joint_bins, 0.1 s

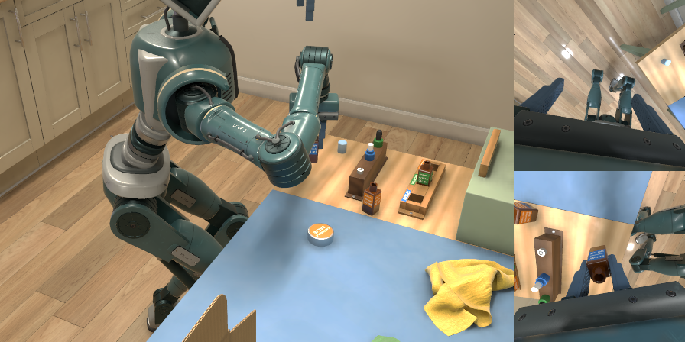R joints 97 66 -74 133 -72 104 -9, 312 -238 920, 1 0 -100, -98 19 -1, 30. L joints 151 37 -117 97 -43 99 -128, 377 177 1101, 0 0 -100, 0 -100 0, 110. Torso joints 250. Base. Camera -10 -1495 1687, 12 83 -55, 99 -15 0

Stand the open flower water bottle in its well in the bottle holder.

127 126 128 110 122 132 120 0 128 128 128 128 128 128 128 255 128 128 128 128
